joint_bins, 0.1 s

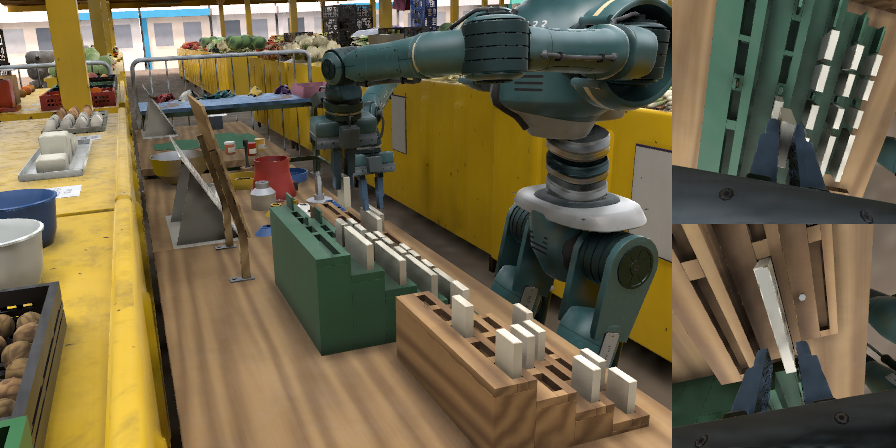R joints 76 79 -104 127 -103 62 -41, 309 -288 119, 0 17 -99, -100 0 0, 25. L joints 95 18 -97 88 -81 76 -21, 472 1 252, 0 -17 -99, -100 0 0, 11. Torso joints 484. Base. Camera 822 1102 516, -28 -92 -29, -95 30 -5

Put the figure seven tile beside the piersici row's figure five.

128 128 128 128 128 128 128 58 125 116 125 117 127 125 128 0 129 128 128 128
